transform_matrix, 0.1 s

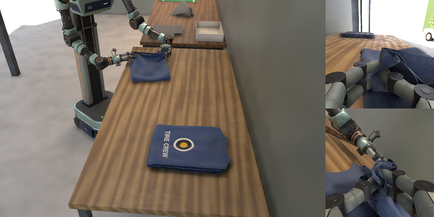R 467 0 68, 50 86 10, 56 -41 72, 0, tips 0 -9 144, 12 6 144, -12 7 145. L 614 159 69, 57 -82 -3, -82 -57 0, 0, tips 0 6 143, 12 -7 145, -12 -6 145. Base. Camera 1863 -1220 924, -55 60 -58, 74 68 0
right matrix: -0.660 0.562 0.499 0.467 0.299 -0.413 0.860 0.000 0.689 0.717 0.105 0.068; gripper: 0.000; thumb: 0.000 -0.009 0.144; index: 0.012 0.006 0.144; middle: -0.012 0.007 0.145
left matrix: 0.020 -0.824 0.567 0.614 -0.026 -0.567 -0.823 0.159 0.999 0.001 -0.033 0.069; gripper: 0.000; thumb: 0.000 0.006 0.143; index: 0.012 -0.007 0.145; middle: -0.012 -0.006 0.145
base: 0.000 0.000 0.000

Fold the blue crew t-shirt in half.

right matrix: -0.668 0.546 0.505 0.465 0.312 -0.411 0.857 0.000 0.676 0.730 0.104 0.067; thumb: 0.000 0.002 0.139; index: 0.012 -0.001 0.142; middle: -0.012 -0.001 0.142
left matrix: 0.021 -0.829 0.559 0.614 -0.026 -0.560 -0.828 0.162 0.999 0.003 -0.033 0.069; thumb: 0.000 -0.003 0.139; index: 0.012 0.002 0.141; middle: -0.012 0.000 0.142
